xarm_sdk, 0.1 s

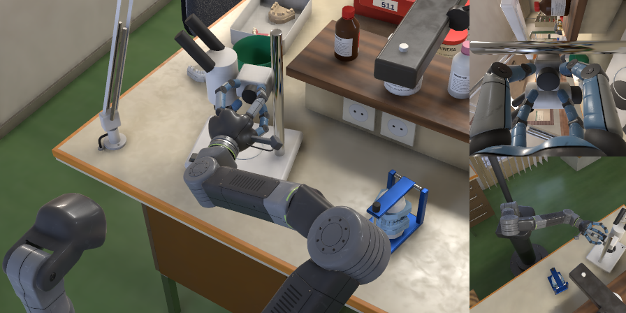R 656 -178 226, 87 -49 0, 35 62 -70, 58, tips 0 -37 147, 36 0 147, 0 37 147, -37 0 147. Camera -576 15 1295, 70 -9 -70, -18 -98 -6
arm.set_servo_cartesian([655.6, -177.7, 225.8, -89.9, 45.2, -119.1])
arm.set_gripper_position(328)
arm.move_thumb(0.0, -36.8, 146.5)
arm.move_index(36.4, 0.0, 147.0)
arm.move_middle(0.0, 37.1, 146.8)
arm.move_ring(-37.1, 0.0, 146.8)

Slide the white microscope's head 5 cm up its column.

arm.set_servo_cartesian([658.4, -179.8, 225.6, -89.8, 45.2, -119.0])
arm.set_gripper_position(277)
arm.move_thumb(0.0, -31.8, 146.5)
arm.move_index(30.4, 0.0, 147.0)
arm.move_middle(0.0, 31.1, 146.8)
arm.move_ring(-31.1, 0.0, 146.8)
